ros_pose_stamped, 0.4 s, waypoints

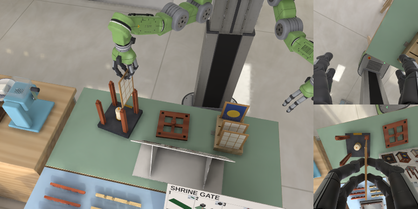R 458 -513 1166, -1 -2 -100, 29 96 -2, 0, tips 18 -6 146, 18 8 146, -18 7 146, -18 -7 146. L 427 289 1011, 0 0 -100, 32 -95 0, 126, tips 18 74 147, 18 -74 147, -18 -74 147, -18 74 147. Base. Camera 1245 -310 2031, -59 -5 -80, -9 100 0
right_pose: {position: {x: 0.4576, y: -0.5132, z: 1.1658}, orientation: {x: -0.146, y: -0.989, z: 0.010, w: 0.002}}
right_gripper: {position: 0.0000}
right_thumb: {thumb_x: 0.0183, thumb_y: -0.0061, thumb_z: 0.1460}
right_index: {index_x: 0.0184, index_y: 0.0082, index_z: 0.1459}
right_middle: {middle_x: -0.0184, middle_y: 0.0075, middle_z: 0.1462}
right_ring: {ring_x: -0.0184, ring_y: -0.0069, ring_z: 0.1461}
left_pose: {position: {x: 0.4270, y: 0.2890, z: 1.0109}, orientation: {x: 0.987, y: 0.162, z: 0.002, w: 0.001}}
left_gripper: {position: 0.1261}
left_thumb: {thumb_x: 0.0184, thumb_y: 0.0740, thumb_z: 0.1466}
left_index: {index_x: 0.0184, index_y: -0.0741, index_z: 0.1465}
left_middle: {middle_x: -0.0184, middle_y: -0.0741, middle_z: 0.1465}
left_ring: {ring_x: -0.0184, ring_y: 0.0741, ring_z: 0.1465}
base: {forward: 0.0000, left: 0.0000, turn_left: 0.000}

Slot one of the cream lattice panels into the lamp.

right_pose: {position: {x: 0.4569, y: -0.5121, z: 1.0194}, orientation: {x: -0.142, y: -0.990, z: 0.010, w: 0.002}}
right_thumb: {thumb_x: 0.0183, thumb_y: 0.0066, thumb_z: 0.1393}
right_index: {index_x: 0.0184, index_y: -0.0097, index_z: 0.1370}
right_middle: {middle_x: -0.0184, middle_y: -0.0124, middle_z: 0.1355}
right_ring: {ring_x: -0.0184, ring_y: 0.0118, ring_z: 0.1362}
left_pose: {position: {x: 0.4269, y: 0.2890, z: 1.0106}, orientation: {x: 0.987, y: 0.162, z: 0.002, w: 0.001}}
base: {forward: -0.0001, left: -0.0002, turn_left: 0.000}
